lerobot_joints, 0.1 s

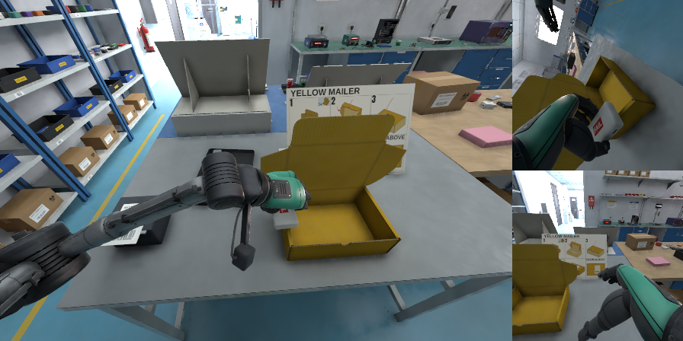R joints -20 46 68 125 95 -81 22, 361 -415 261, 25 56 -79, 97 -20 16, 96, tips 15 -12 123, 21 106 124, 4 106 125, -13 107 122, -28 104 102. L joints 52 35 -57 131 41 -72 -10, 419 -20 113, 46 4 -89, -19 98 -5, 46, tips 14 -16 124, 21 -77 125, 4 -77 125, -13 -73 121, -28 -72 109. Torso joints 237. Base. Head 6 35. Camera 146 9 475, 73 8 -67, 10 -99 -1
{"right_j1.pos": -19.9, "right_j2.pos": 46.5, "right_j3.pos": 67.9, "right_j4.pos": 125.1, "right_j5.pos": 95.1, "right_j6.pos": -81.5, "right_j7.pos": 22.1, "right_grip.pos": 100, "right_thumb_x.pos": 15.0, "right_thumb_y.pos": -12.1, "right_thumb_z.pos": 123.0, "right_index_x.pos": 21.1, "right_index_y.pos": 105.7, "right_index_z.pos": 124.2, "right_middle_x.pos": 4.0, "right_middle_y.pos": 106.4, "right_middle_z.pos": 125.3, "right_ring_x.pos": -12.5, "right_ring_y.pos": 106.7, "right_ring_z.pos": 121.6, "right_little_x.pos": -28.1, "right_little_y.pos": 104.4, "right_little_z.pos": 102.2, "left_j1.pos": 52.2, "left_j2.pos": 35.4, "left_j3.pos": -56.7, "left_j4.pos": 130.7, "left_j5.pos": 40.8, "left_j6.pos": -72.2, "left_j7.pos": -10.3, "left_grip.pos": 48, "left_thumb_x.pos": 14.4, "left_thumb_y.pos": -15.9, "left_thumb_z.pos": 124.3, "left_index_x.pos": 20.6, "left_index_y.pos": -77.1, "left_index_z.pos": 125.3, "left_middle_x.pos": 3.7, "left_middle_y.pos": -77.5, "left_middle_z.pos": 125.5, "left_ring_x.pos": -12.7, "left_ring_y.pos": -73.0, "left_ring_z.pos": 121.4, "left_little_x.pos": -27.7, "left_little_y.pos": -72.4, "left_little_z.pos": 109.3, "t1.pos": 237.1, "forward.pos": 0.0, "left.pos": 0.0, "turn_left.pos": 0.0, "pan.pos": 5.9, "tilt.pos": 34.8}

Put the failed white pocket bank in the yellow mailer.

{"right_j1.pos": -19.8, "right_j2.pos": 46.4, "right_j3.pos": 67.9, "right_j4.pos": 125.1, "right_j5.pos": 95.2, "right_j6.pos": -81.5, "right_j7.pos": 22.1, "right_grip.pos": 100, "right_thumb_x.pos": 14.9, "right_thumb_y.pos": -12.0, "right_thumb_z.pos": 123.1, "right_index_x.pos": 21.1, "right_index_y.pos": 105.6, "right_index_z.pos": 124.3, "right_middle_x.pos": 3.9, "right_middle_y.pos": 106.3, "right_middle_z.pos": 125.3, "right_ring_x.pos": -12.6, "right_ring_y.pos": 106.7, "right_ring_z.pos": 121.6, "right_little_x.pos": -28.1, "right_little_y.pos": 104.3, "right_little_z.pos": 102.2, "left_j1.pos": 55.1, "left_j2.pos": 25.0, "left_j3.pos": -60.6, "left_j4.pos": 123.2, "left_j5.pos": 36.7, "left_j6.pos": -73.6, "left_j7.pos": -9.1, "left_grip.pos": 33, "left_thumb_x.pos": 14.3, "left_thumb_y.pos": -42.0, "left_thumb_z.pos": 118.3, "left_index_x.pos": 20.2, "left_index_y.pos": -61.5, "left_index_z.pos": 122.3, "left_middle_x.pos": 4.1, "left_middle_y.pos": -68.2, "left_middle_z.pos": 123.4, "left_ring_x.pos": -12.4, "left_ring_y.pos": -69.7, "left_ring_z.pos": 120.7, "left_little_x.pos": -27.6, "left_little_y.pos": -72.3, "left_little_z.pos": 109.3, "t1.pos": 237.1, "forward.pos": -0.1, "left.pos": 0.1, "turn_left.pos": 0.0, "pan.pos": 6.0, "tilt.pos": 34.8}
